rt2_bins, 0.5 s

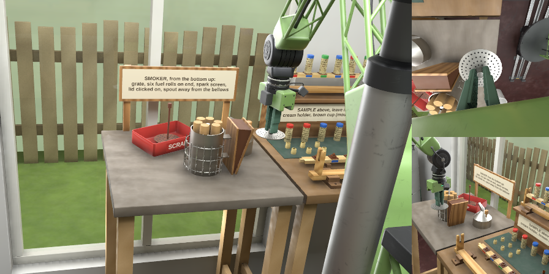R 727 -52 178, 0 0 -100, -97 -25 0, 12. Base. Camera -446 497 681, 88 -27 -39, -25 -96 9

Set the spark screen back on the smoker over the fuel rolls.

0 173 183 141 127 128 105 236 128 128 128
